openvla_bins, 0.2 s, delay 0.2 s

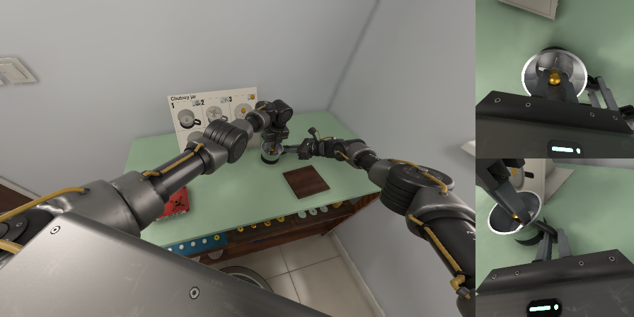R 254 -49 805, -69 -3 72, 58 -62 53, 13. L 167 -47 779, 0 66 75, 97 -19 17, 23. Base. Head 18 49. Camera 620, 0 -66 -75

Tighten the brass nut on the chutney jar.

128 128 128 128 128 128 1 129 128 128 128 178 187 0 128 128 128 128 128
